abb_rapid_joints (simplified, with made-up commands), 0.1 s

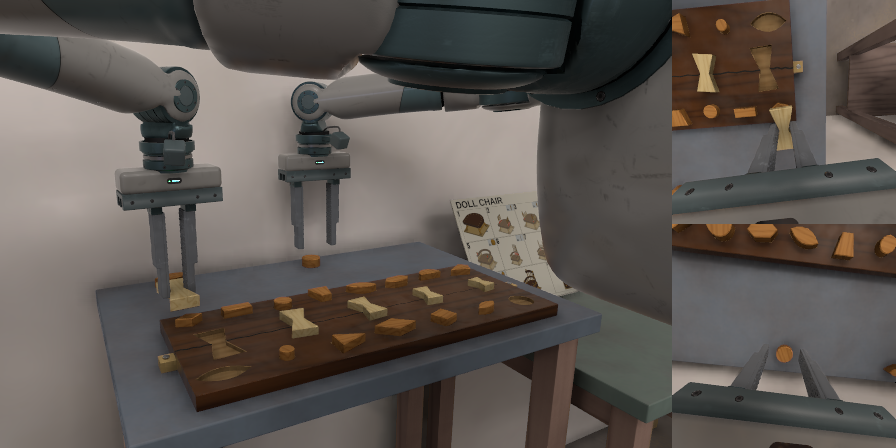R joints 87 1 -96 52 92 -84 52, 736 26 55, -1 0 -100, 1 100 0, 56. L joints 99 53 -112 110 89 -74 61, 569 314 64, 1 0 -100, -9 100 0, 23. Torso joints 635. Base. Camera -144 419 318, 87 -43 -23, -44 -90 0
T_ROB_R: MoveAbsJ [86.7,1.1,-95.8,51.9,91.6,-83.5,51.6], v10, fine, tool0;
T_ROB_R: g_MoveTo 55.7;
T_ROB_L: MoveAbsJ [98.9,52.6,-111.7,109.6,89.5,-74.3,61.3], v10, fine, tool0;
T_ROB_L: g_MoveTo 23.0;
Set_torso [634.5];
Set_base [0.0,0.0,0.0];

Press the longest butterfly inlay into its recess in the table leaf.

T_ROB_R: MoveAbsJ [86.0,-1.2,-95.8,46.4,90.9,-82.7,48.0], v300, fine, tool0;
T_ROB_L: MoveAbsJ [99.0,55.8,-112.0,122.6,86.2,-75.0,71.4], v600, fine, tool0;
T_ROB_L: g_MoveTo 11.8;
